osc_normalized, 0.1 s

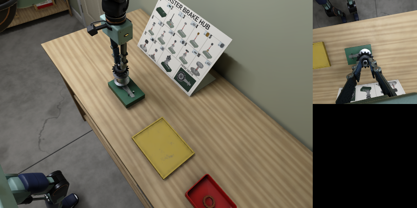R 593 189 1021, 0 0 -100, -8 100 0, 29. Base. Camera 317 -296 1573, 40 37 -84, 77 -64 8

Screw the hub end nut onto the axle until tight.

[-0.001, 0.002, 0.028, 0.000, 0.000, 0.000, 0.58, 0.000, 0.000, 0.000]
